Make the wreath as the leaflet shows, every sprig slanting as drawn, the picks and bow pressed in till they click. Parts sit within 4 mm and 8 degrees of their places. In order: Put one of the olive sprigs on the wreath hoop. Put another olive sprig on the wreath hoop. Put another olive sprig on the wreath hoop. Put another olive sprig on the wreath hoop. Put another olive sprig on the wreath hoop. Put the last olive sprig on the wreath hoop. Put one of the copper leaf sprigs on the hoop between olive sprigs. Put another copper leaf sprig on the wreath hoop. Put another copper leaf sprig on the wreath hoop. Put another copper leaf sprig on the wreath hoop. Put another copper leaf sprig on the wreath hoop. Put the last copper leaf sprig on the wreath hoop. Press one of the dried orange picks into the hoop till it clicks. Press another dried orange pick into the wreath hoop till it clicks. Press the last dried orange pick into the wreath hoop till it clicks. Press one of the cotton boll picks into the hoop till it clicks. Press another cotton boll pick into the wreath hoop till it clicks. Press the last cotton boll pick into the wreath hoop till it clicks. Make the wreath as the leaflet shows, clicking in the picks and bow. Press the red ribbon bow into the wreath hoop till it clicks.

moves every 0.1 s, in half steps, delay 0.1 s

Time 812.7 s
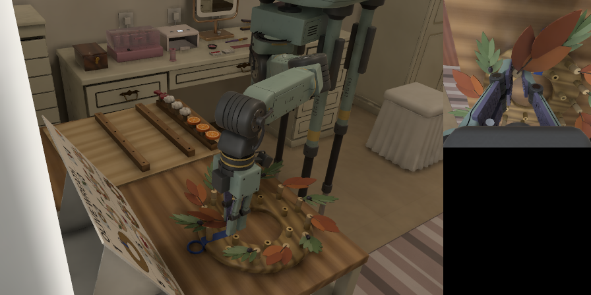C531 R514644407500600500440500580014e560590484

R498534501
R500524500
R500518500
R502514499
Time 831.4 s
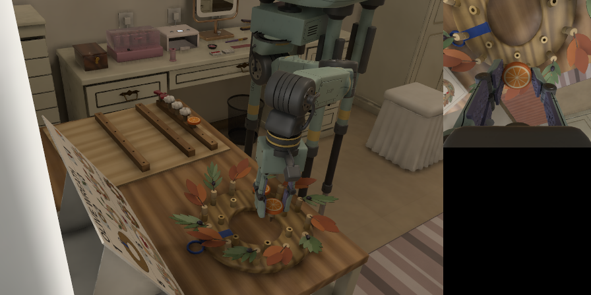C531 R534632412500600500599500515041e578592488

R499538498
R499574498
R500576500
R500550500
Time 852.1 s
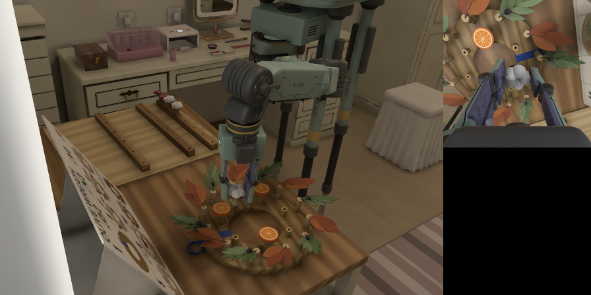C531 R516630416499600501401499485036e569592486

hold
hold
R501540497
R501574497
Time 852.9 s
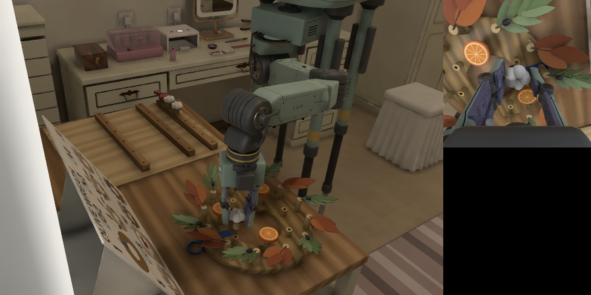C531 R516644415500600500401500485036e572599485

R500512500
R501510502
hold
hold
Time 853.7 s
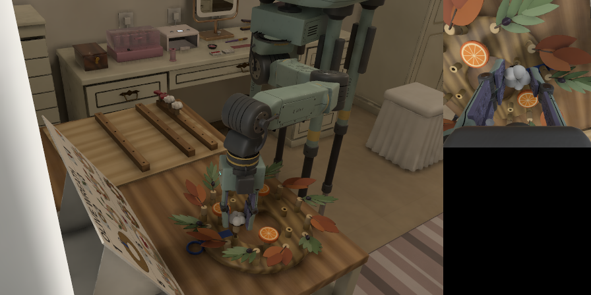C531 R517642415500600500401500485036e572597485

R500422500
R498448501
hold
hold
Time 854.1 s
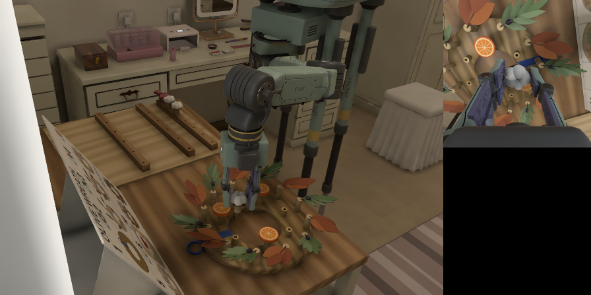C531 R516631415500600500401500485036e569592486

hold
R500536500500496500500
R501570502500492500500
R501574502
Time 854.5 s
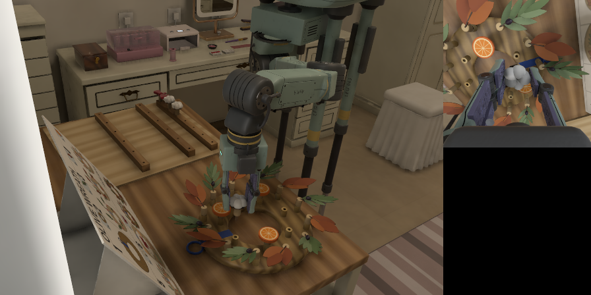C531 R516638415500600500402500483036e571595485

R500550500
R500528500
R500516500
R500512500
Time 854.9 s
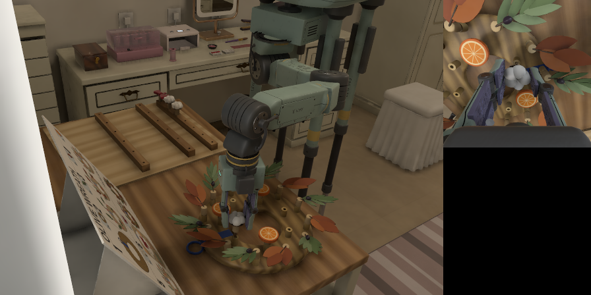C531 R516646415500600500402500482036e572599485

R500510500
hold
hold
hold
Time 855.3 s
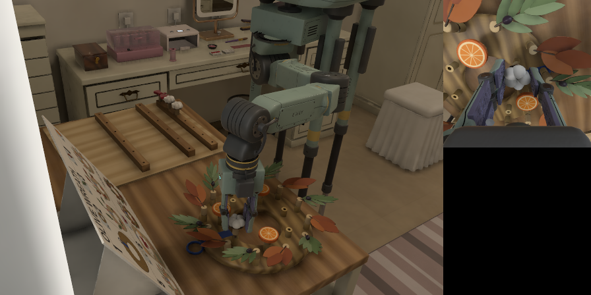C531 R516647415500600500402500482036e573600485

R500514500
R497526499
R497530499
R498522501
R500522500
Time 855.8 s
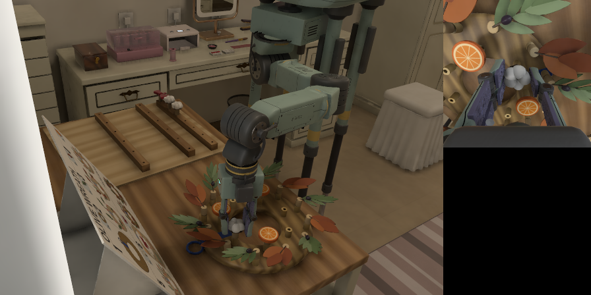C531 R516650415500600500402500482036e573601485

hold
R498512501
R498504501
R498498501
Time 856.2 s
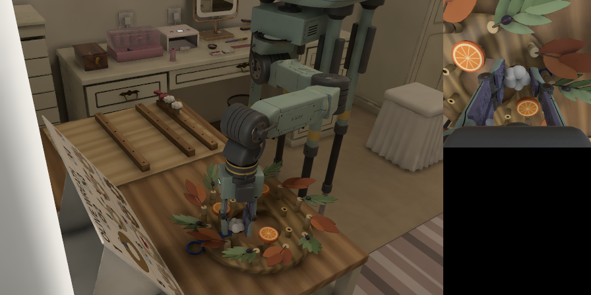C531 R516650415500600500402500482036e573601485

R498496501
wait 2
R500496500
R500496500500498500510
R500496500500498500505
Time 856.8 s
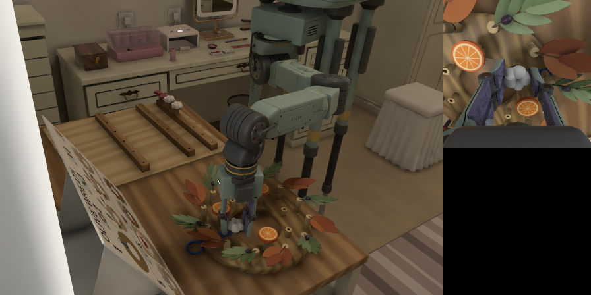C531 R516650415500600500402500482036e573601485

hold
hold
R502490499
R500472500
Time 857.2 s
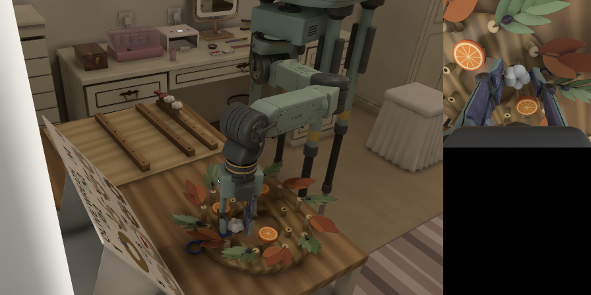C531 R516650415500600500402500481041e573600485

R500440500
R500410500
R493416525
R479456565
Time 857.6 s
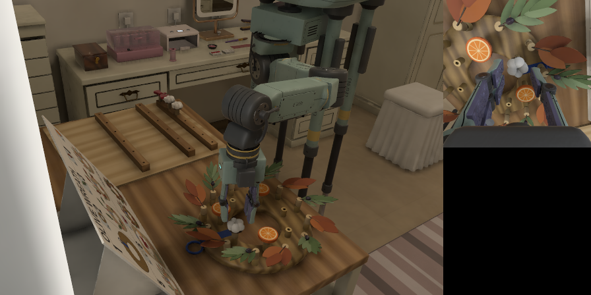C531 R516635415500600500402500481041e571593486

R467490600
R463502617500498500500
R462502624
R462502624503496501500
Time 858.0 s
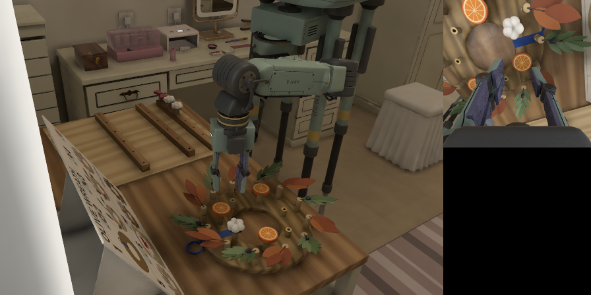C531 R509632437500600499402500480041e581590490

R461504626
R461504626
R462502624503498501500
R460502624503496501500
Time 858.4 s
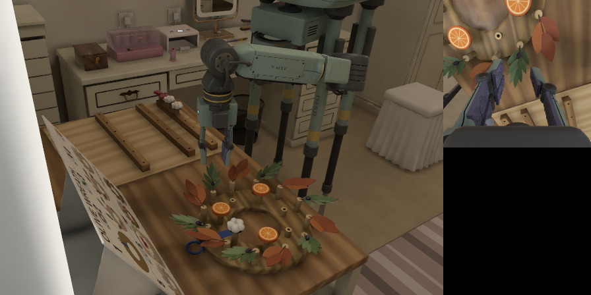C531 R501633463500600499402500479041e585588493

R459502627
R459504627502496499500
R461504626
R461502626503498501500
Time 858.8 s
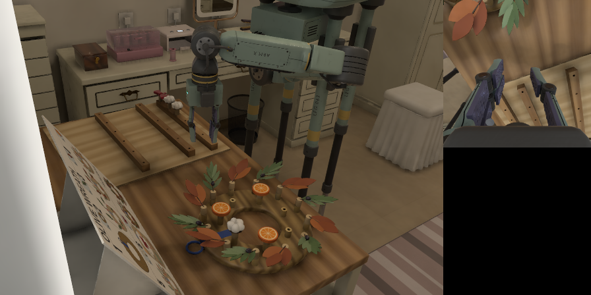C531 R492633493501600498403500476041e582583493

R460502624504498500500e450498479
R459502627503496501500e434498477
R458504625e422504473
R459502627503498501500e409498479
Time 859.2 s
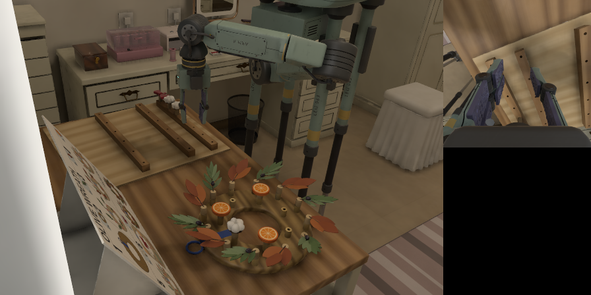C531 R485633515500600499403500474041e569582489

R460502629503498501500e392504479
R461502626503496501500e382502486
R461504626e367508492
R462508624503498501500e359512504
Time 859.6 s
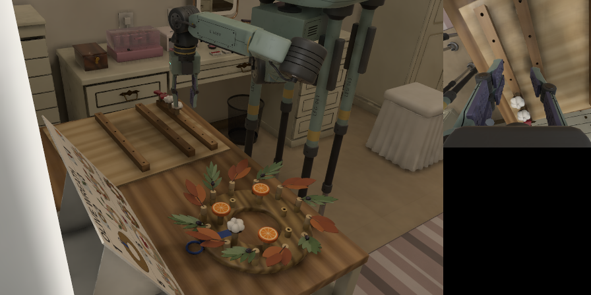C531 R477634542500600499404500472041e544581487

R467516609503498501500e371516512
R475528582e405510517
R485528547502498499500e447502513
R493516520e478504505
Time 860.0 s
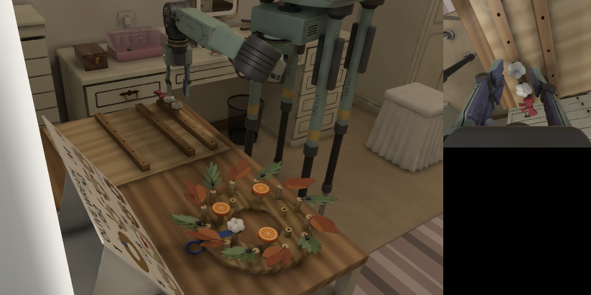C531 R471638562500600499404500471041e523582490

hold
R500500500
R500500500501500502500
hold
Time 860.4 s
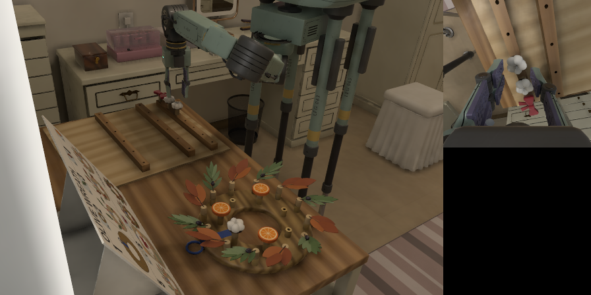C531 R470639563500600500405500470041e522583490

hold
R499524503500500500506
R500548504
R501554502
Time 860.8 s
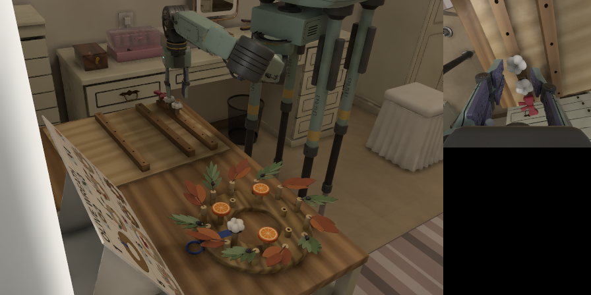C531 R470642564500600500405500470043e521585489

R502546499
R502532499
R500520500
hold
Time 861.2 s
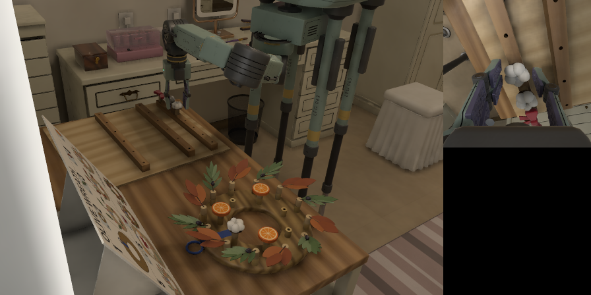C531 R470651564500600500405500470047e521587489

hold
hold
R500500500500500500460
R500500500500500500460
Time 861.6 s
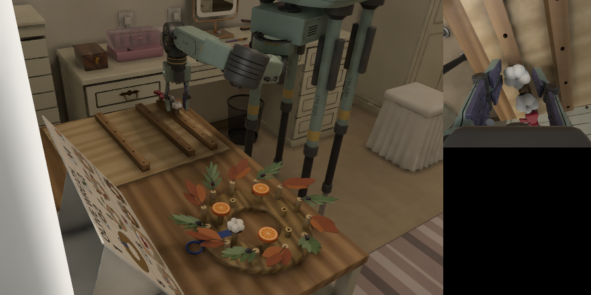C531 R470651564500600500405500470046e520587489

R500500500500500500460
R500500500500500500460
hold
hold
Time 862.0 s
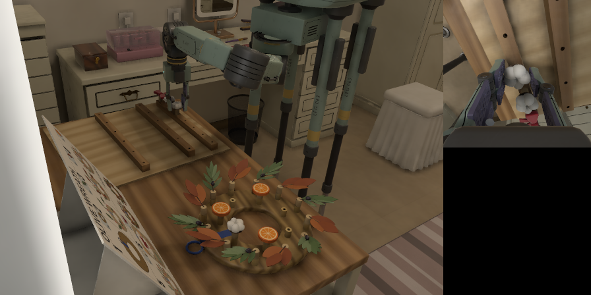C531 R470652564500600500405500470036e520587489

hold
hold
R500488500
R500468500
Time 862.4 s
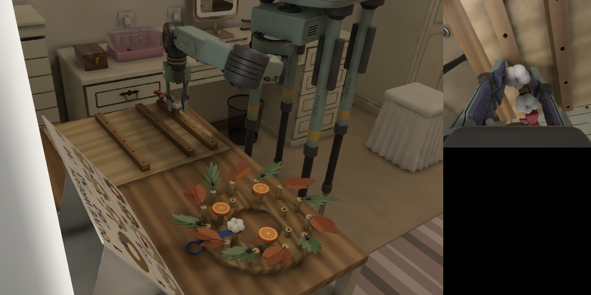C531 R470651564500600500405500470036e521587489

R500444500
R500424500
R507416484
R517420456
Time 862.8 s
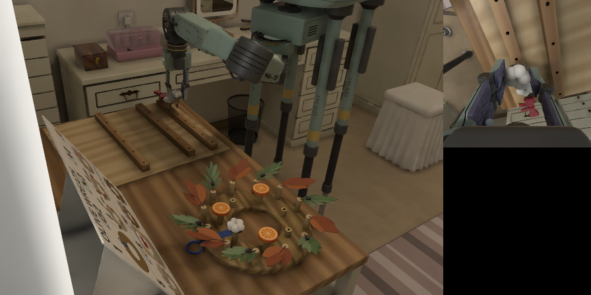C531 R471636563499600500405499470036e524582490

R530444425499502498500
R540470397499504498500
R546490384e614544473
R547498377499504498500e632522489
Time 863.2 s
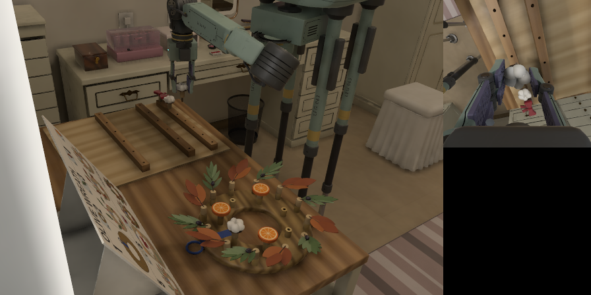C531 R478628543499600501404500472036e544588484

R547500377e638494511
R547500377497504499500e630488522
R549502376e616498526
R549502376499502498500e597502527
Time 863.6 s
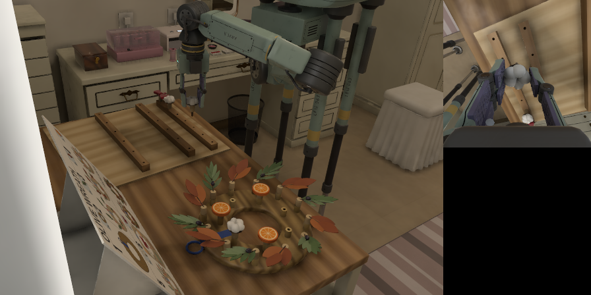C531 R488628517500600500403500475036e571588487

R549500376499504498500e586500530
R548500379e567502527
R547502377498504501500e558492530
R547502377e544498523
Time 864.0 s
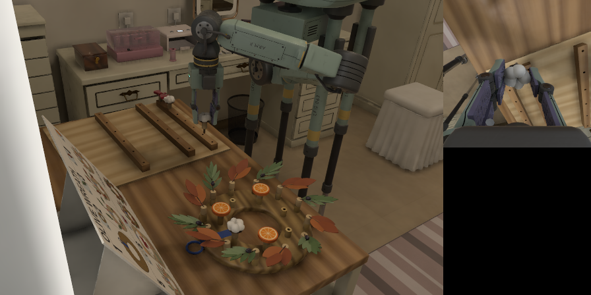C531 R498628492500600501403500477036e586588493

R549500376497502499500e529510512
R549502376497504499500e520500511
R548502374e512484513
R547502377497504499500e504492505
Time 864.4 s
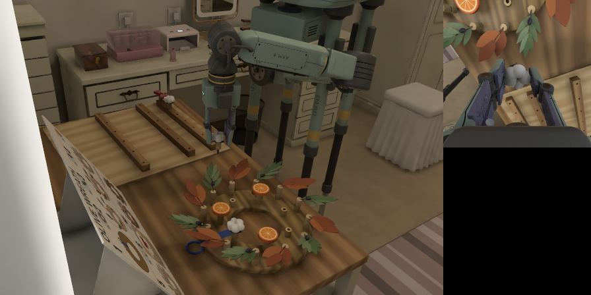C531 R508628466500600501402500479036e590588496

R543508389
R532518415497502499500
R521518446
R510510477
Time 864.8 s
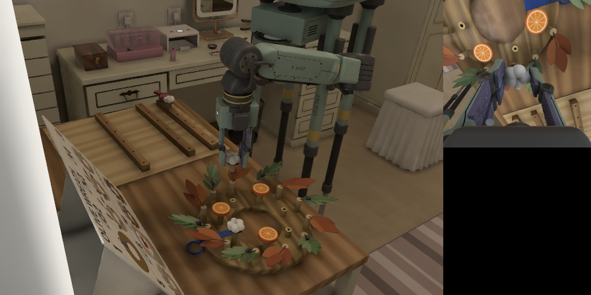C531 R515630448500600501402500481036e589590494

hold
hold
hold
R500538500
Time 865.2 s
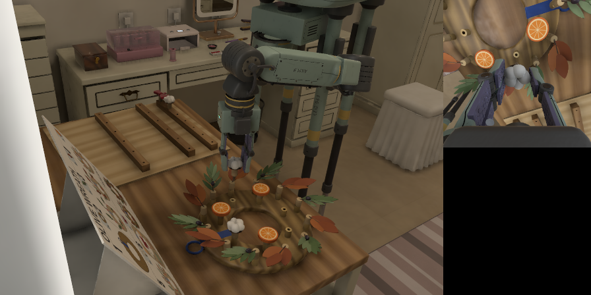C531 R515631447500600500402500481036e589590494

R502572499
R502574499
R500550500
R499528503
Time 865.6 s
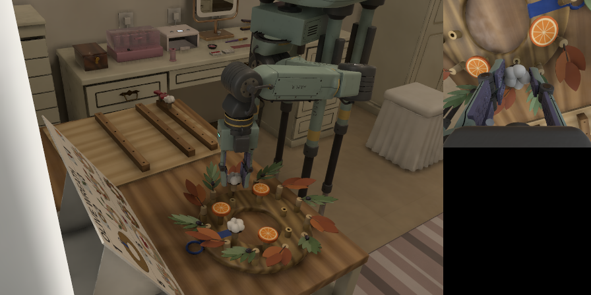C531 R516644447500600500402500481036e592597494

R500518500
R500512500
R500508500
R500504500
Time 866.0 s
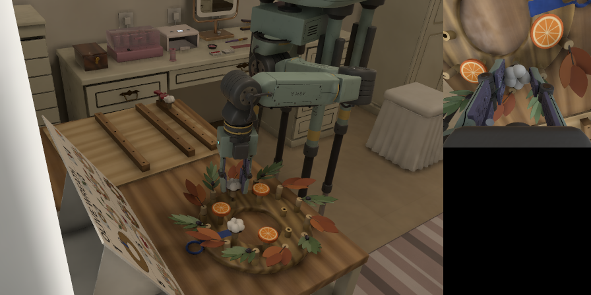C531 R515647447500600500402500481036e592598494

R500502500
hold
hold
R500514500
R500528500
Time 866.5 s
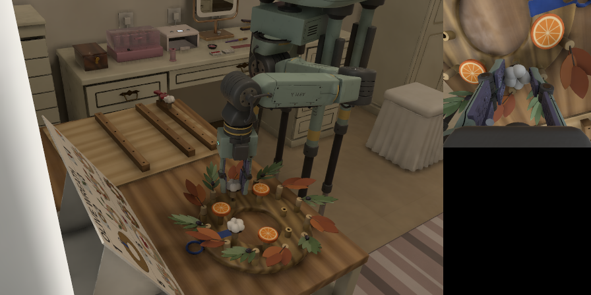C531 R516648447500600500402500481036e592599493

R500530500
R500522500
R500520500
hold
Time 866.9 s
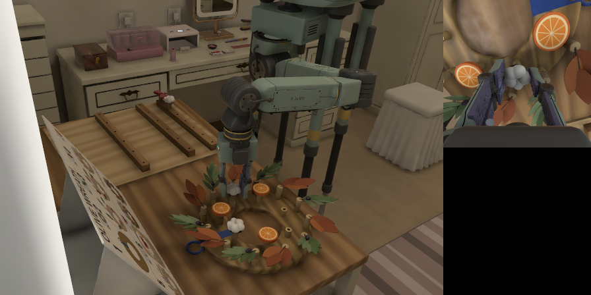C531 R516650447500600499402500481036e592600493

R499510498
R499500498
R499496498
R499494498
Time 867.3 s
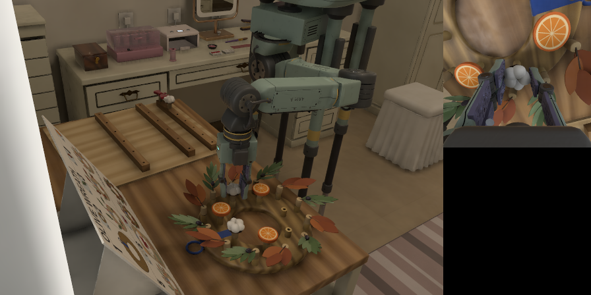C531 R516650447500600500402500481036e592600493

hold
hold
R500494500
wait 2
R500500500
R500504500
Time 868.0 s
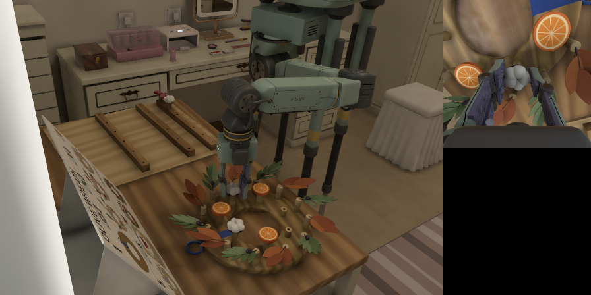C531 R516650447500600500402500481036e592600493

hold
hold
R500502500500500500510
R500502500500500500506
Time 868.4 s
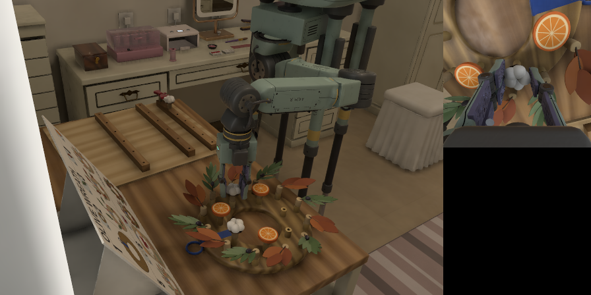C531 R516650447500600500402500481036e592600493

hold
hold
R500490500
R500470500
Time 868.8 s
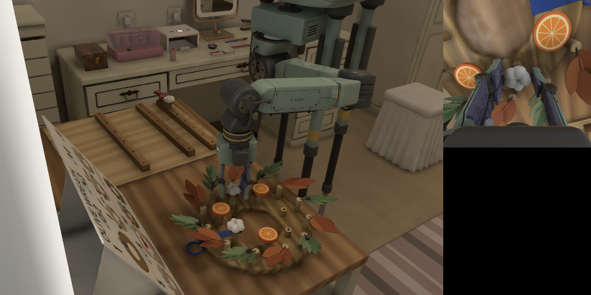C531 R516650447500600500402500481042e592600493

R500440500
R501410502
R490416523
R473456561
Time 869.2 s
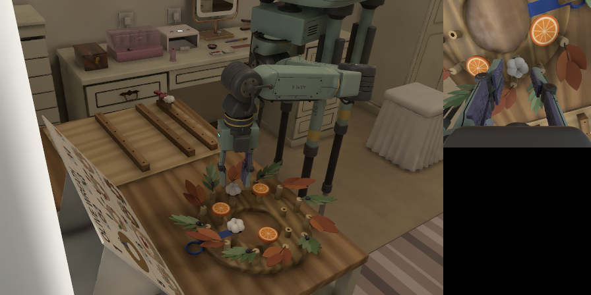C531 R516636448500600500402500481042e591592494

R461490594
R454502610500498500500
R451502617501496502500
R450502620
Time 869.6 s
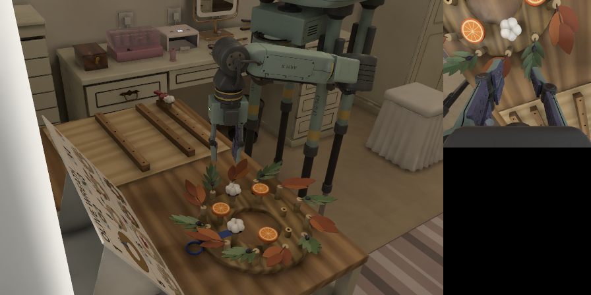C531 R507633467500600499402500480042e591589496

R451502617503498501500
R451502617502496499500e470470495
R449502618e463466494
R449502618503498501500e452472489
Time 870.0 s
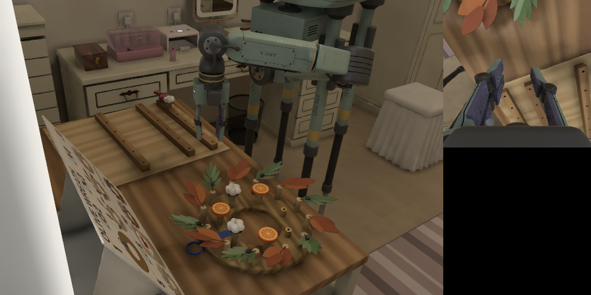C531 R497633492500600499403500477042e585583495

R450502620503498501500e437498474
R450502620503496501500e424502468
R451502617e408510466
R449502618503496501500e398500472
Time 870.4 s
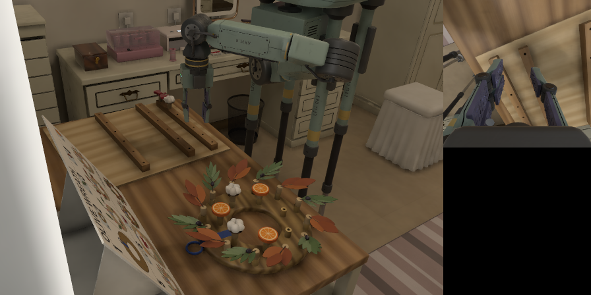C531 R487633517500600499403500475042e570582489

R448502621e382504477
R450500615e373506485
R451502617501498502500e364506495
R451502617501496502500e359500510
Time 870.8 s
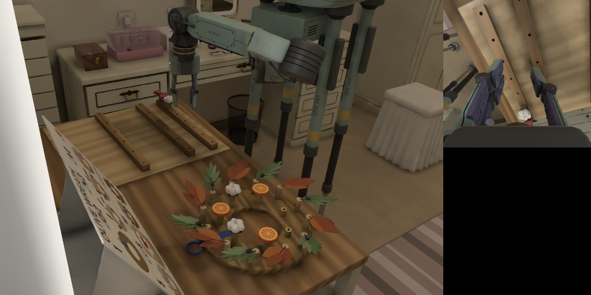C531 R476634542500600499403500474042e543582487

R449504618502496499500e356500522
R450506615502496499500e353514532
R455514602e374516536
R467528578e411510532
